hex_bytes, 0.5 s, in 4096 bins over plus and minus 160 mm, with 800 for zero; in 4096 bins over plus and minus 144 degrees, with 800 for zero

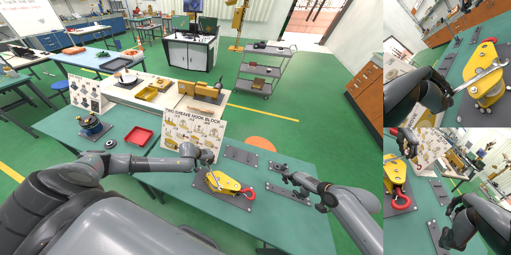R 465 633 203, -1 100 1, -21 -1 98, 14, tips 17 25 108, 26 68 109, 6 43 75, -13 40 67. L 91 698 360, 6 100 1, -90 6 -44, 10, tips 16 -33 123, 25 -60 125, 6 -60 124, -13 -41 57. Base. Camera 1577, 0 73 68, 100 0 0

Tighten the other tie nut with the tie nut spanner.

800800800800800800D88800800800800800800800800800800800800800800800800800800CCF7C69748798166FE8438007268467FE80781B800800800
